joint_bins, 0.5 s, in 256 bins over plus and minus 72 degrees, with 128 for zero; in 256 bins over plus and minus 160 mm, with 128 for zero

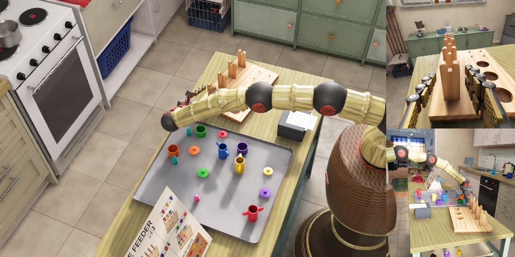R joints 12 78 11 38 -66 96 -48, 677 -391 98, -51 -82 -25, -85 53 -2, 58. Torso joints 249. Base. Camera 557 1012 1580, 9 -63 -77, -100 -6 -7

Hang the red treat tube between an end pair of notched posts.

122 107 136 144 149 125 138 111 128 128 128 128
